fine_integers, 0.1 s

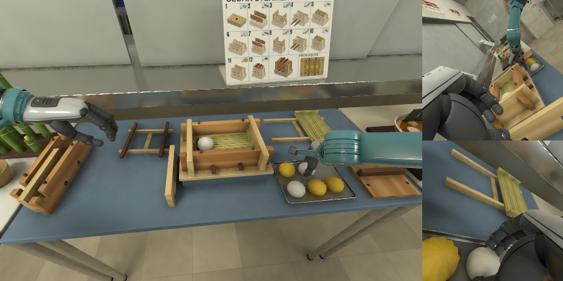R 499 -354 27, 0 -1 -100, 82 -57 0, 39, tips 15 20 124, 23 74 125, 7 74 125. L 502 212 206, 8 -40 -91, -17 90 -41, 20, tips 15 -29 124, 23 -64 125, 7 -64 126. Base. Head -5 45. Camera 178 -8 496, 71 -7 -70, -9 -100 0
49893,-35374,2679,27826,14475,-37,3943,1530,1966,12437,2334,7424,12536,672,7394,12524,50178,21243,20634,-2894,30198,-6400,1988,1521,-2939,12400,2340,-6429,12503,651,-6424,12569,0,0,0,-949,7778

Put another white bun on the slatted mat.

49895,-35375,4708,27827,14473,-33,2388,1537,2692,12328,2339,7044,12479,670,6925,12419,50190,21217,20637,-2893,30197,-6400,1951,1517,-2936,12396,2337,-6423,12504,649,-6430,12566,-1,6,0,-962,7785
